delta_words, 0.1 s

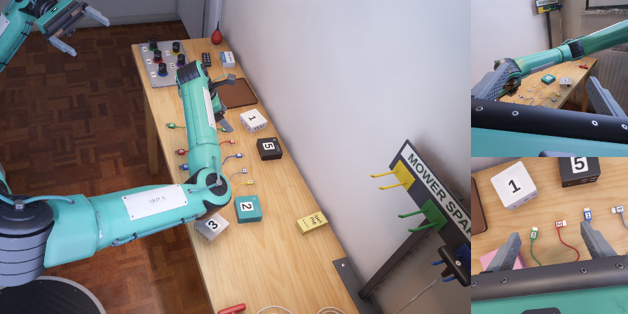R 73 867 913, 54 84 11, 23 -2 -97, 86. L -305 591 881, 83 7 -55, -55 28 -79, 110. Camera 967, 9 75 65, 99 -12 0

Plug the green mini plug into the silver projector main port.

R right 3 down 14 away 23 cw 10 L right 0 tipaway 0
